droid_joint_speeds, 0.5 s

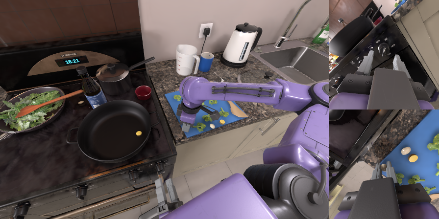R joints 108 77 72 134 -54 -105 44, 371 -259 946, 0 0 -100, 72 -70 0, 16. L joints -12 12 94 105 106 -90 64, 238 -90 848, 99 -17 0, -11 -63 -77, 56. Torso joints 734. Base. Head -26 50. Camera 119 -34 1445, 58 -28 -77, -44 -90 0

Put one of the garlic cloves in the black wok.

[0.23, -0.60, 0.17, -0.23, 0.46, -0.09, 0.34, 0.84, 0.00, 0.00, 0.00, 0.00, 0.00, 0.00, 0.00, 0.40, -0.001, 0.000, 0.000, 0.000, 0.00, 0.00]
